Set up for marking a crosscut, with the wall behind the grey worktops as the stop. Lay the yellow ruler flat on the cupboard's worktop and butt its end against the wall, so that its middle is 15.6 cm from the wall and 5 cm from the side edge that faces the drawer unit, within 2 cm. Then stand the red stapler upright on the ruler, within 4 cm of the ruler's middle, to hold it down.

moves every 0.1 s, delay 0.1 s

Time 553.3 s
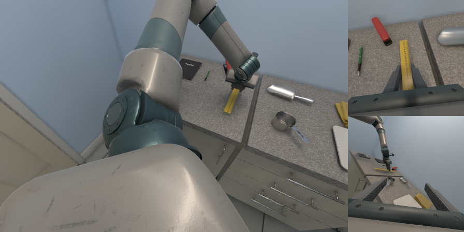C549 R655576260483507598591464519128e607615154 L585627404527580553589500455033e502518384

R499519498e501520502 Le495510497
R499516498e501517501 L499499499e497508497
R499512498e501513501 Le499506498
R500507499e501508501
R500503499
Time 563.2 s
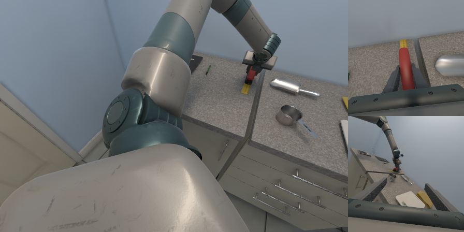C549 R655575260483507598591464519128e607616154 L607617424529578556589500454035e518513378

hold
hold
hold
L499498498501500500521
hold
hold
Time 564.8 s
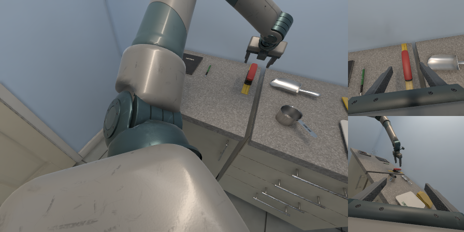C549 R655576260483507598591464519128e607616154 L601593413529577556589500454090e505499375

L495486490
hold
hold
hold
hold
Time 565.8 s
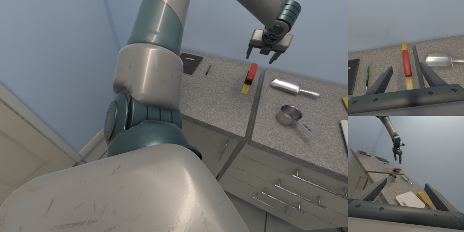C549 R655575260483507598591464519128e607616154 L599588410529578556589500454090e504497374

hold
hold
hold
hold
hold
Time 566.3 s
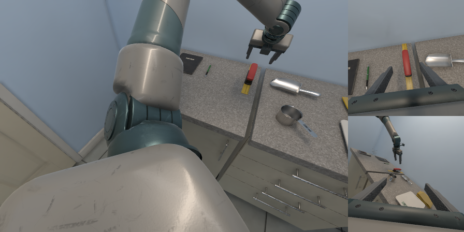C549 R655575260483507598591464519128e607616154 L599588410529578556589500454090e504497374

done
